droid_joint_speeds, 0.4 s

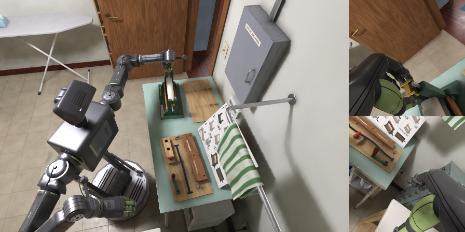R joints 94 82 -56 130 -76 82 -162, 340 -257 292, 1 0 -100, 82 57 1, 96, tips 15 -12 123, 21 106 124, 4 106 125, -13 107 122, -28 104 102. L joints 89 107 -76 92 52 -108 91, 201 724 204, -2 1 -100, 45 -89 -2, 26, tips 15 -27 124, 22 -67 125, 4 -68 126, -12 -61 122, -28 -63 110. Torso joints 447. Base. Camera 595 -357 1212, -17 56 -81, 94 34 3

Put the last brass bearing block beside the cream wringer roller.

[0.00, 0.00, 0.00, 0.00, 0.00, 0.00, 0.00, 0.00, 0.000, 0.000, 0.000, 0.000, 0.000, 0.000, 0.000, 0.000, 0.000, 0.000, 0.000, 0.000, 0.000, 0.000, 0.000, 0.00, 0.02, -0.06, -0.01, 0.05, 0.07, 0.03, 0.89, 0.003, -0.008, -0.003, 0.000, 0.004, -0.001, 0.000, 0.003, 0.000, 0.000, 0.000, 0.000, 0.000, 0.000, 0.000, 0.000, 0.000, 0.000, 0.000]
